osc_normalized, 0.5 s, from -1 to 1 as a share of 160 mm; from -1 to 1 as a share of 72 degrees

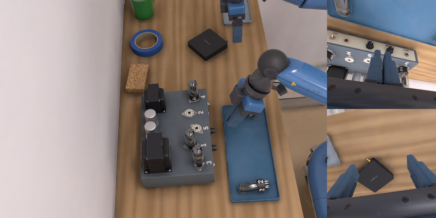R 508 -289 117, 0 0 -100, 0 100 0, 94. L 556 72 113, 45 5 -89, -10 100 0, 7. Camera 635 886 1217, 8 -62 -78, -99 2 -11

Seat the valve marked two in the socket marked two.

[0.000, -0.001, 0.000, 0.000, 0.000, 0.000, -1.00, -0.186, 0.799, -0.109, -0.029, 0.345, -0.033, 0.82]
